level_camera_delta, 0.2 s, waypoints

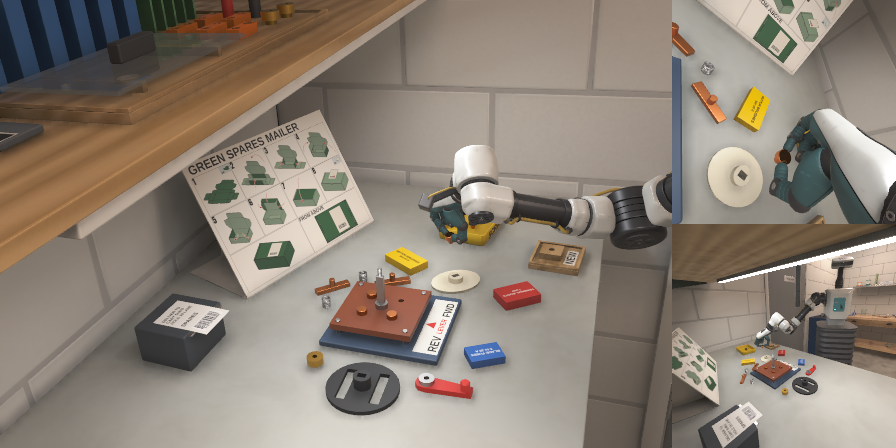R 183 669 1231, 18 98 10, -46 -1 89, 7, tips 18 31 106, 18 62 108, 6 44 68, -10 41 61, -21 40 55. Base. Camera 1620, -4 45 89, 100 8 0

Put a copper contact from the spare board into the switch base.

R501499499500500500498t500501499i500498499m500500501r500500500l501500501 B519499540
